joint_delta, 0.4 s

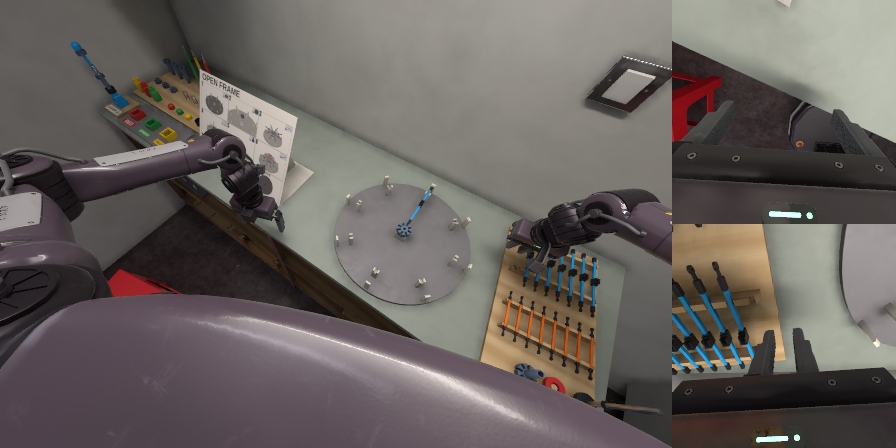R joints 78 61 -104 85 -53 -14 128, 538 -381 852, 25 -6 -97, 26 97 0, 20. L joints 58 62 -81 93 -70 -16 117, 436 332 828, 0 0 -100, 0 -100 0, 110. Torso joints 789. Base. Camera 121 18 1484, 49 13 -86, 26 -96 0

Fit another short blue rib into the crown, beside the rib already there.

R468551495455554544402500 L500499500498500500499500 B500500500
